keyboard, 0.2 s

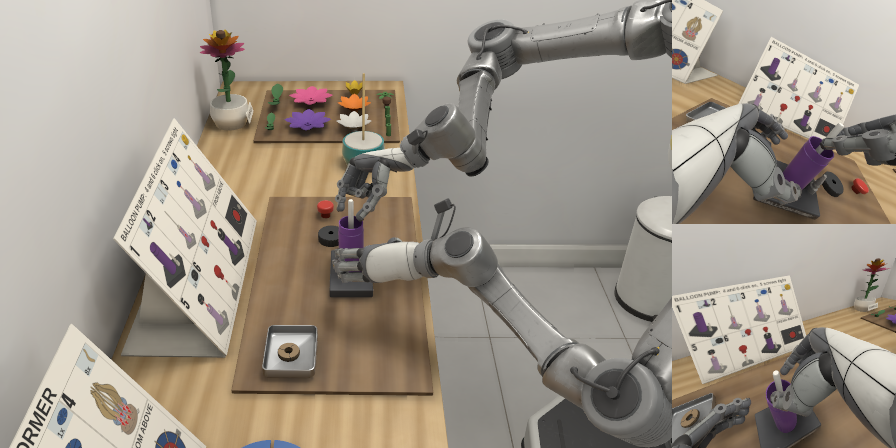R 17 735 1090, -42 77 -48, -75 0 66, 17, tips 15 28 134, 16 74 136, 7 47 78, -11 44 71. L 37 792 1030, -32 50 81, 93 0 37, 71, tips 11 -7 134, 25 -95 136, 6 -95 135, -11 -96 131. Base. Camera 906, -1 58 82, 100 2 0

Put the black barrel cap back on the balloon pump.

R> d7 r18 w8 x1 middle 0 0 1
